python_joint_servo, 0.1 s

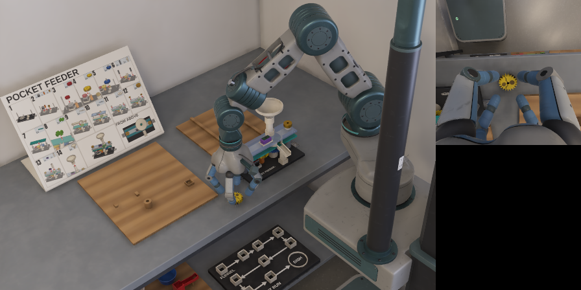R joints 29 -91 25 115 0 40 20, 373 234 40, 0 0 -100, 74 67 0, 56, tips 0 -38 158, 37 0 158, 0 37 157, -37 0 157. Torso joints 564. Base. Camera -590 934 1148, 65 -44 -62, -61 -79 -8
arm.servo_j([0.503, -1.584, 0.436, 2.007, 0.002, 0.697, 0.349])
arm.gripper.move(0.056)
arm.move_thumb(0.000, -0.038, 0.158)
arm.move_index(0.037, 0.000, 0.158)
arm.move_middle(0.000, 0.037, 0.157)
arm.move_ring(-0.037, 0.000, 0.157)
torso.move(0.564)
base.move(0.000, 0.000, 0.000)

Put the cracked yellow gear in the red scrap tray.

arm.servo_j([0.504, -1.582, 0.448, 2.010, 0.002, 0.680, 0.346])
arm.move_index(0.038, 0.000, 0.157)
arm.move_ring(-0.038, 0.000, 0.157)
